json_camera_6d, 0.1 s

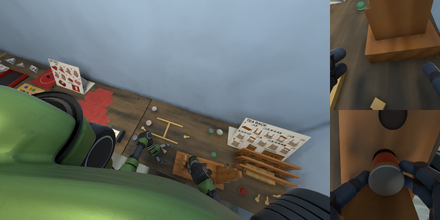R 185 406 814, 0 53 85, -2 85 -53, 37, tips 0 -27 145, 12 27 146, -12 27 146. L 24 347 860, 85 40 35, -33 91 -24, 106, tips 0 62 145, 12 -61 147, -12 -61 146. Base. Camera 1770, 0 -51 -86
{"right": {"position": [0.185, 0.406, 0.814], "rotation": [1.000, 0.016, -0.008, -0.018, 0.848, -0.529], "gripper": 0.037, "thumb": [0.000, -0.027, 0.145], "index": [0.012, 0.027, 0.146], "middle": [-0.012, 0.027, 0.146]}, "left": {"position": [0.024, 0.347, 0.860], "rotation": [0.412, -0.093, -0.906, -0.330, 0.912, -0.244], "gripper": 0.106, "thumb": [0.000, 0.062, 0.145], "index": [0.012, -0.061, 0.147], "middle": [-0.012, -0.061, 0.146]}, "base": [0.000, 0.000, 0.000]}

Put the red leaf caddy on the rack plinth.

{"right": {"position": [0.185, 0.407, 0.816], "rotation": [1.000, 0.016, -0.007, -0.018, 0.849, -0.529], "gripper": 0.022, "thumb": [0.000, -0.018, 0.143], "index": [0.012, 0.020, 0.145], "middle": [-0.012, 0.020, 0.145]}, "left": {"position": [0.024, 0.347, 0.860], "rotation": [0.412, -0.094, -0.906, -0.330, 0.912, -0.245], "gripper": 0.106, "thumb": [0.000, 0.062, 0.145], "index": [0.012, -0.062, 0.146], "middle": [-0.012, -0.062, 0.146]}, "base": [0.000, 0.000, 0.000]}
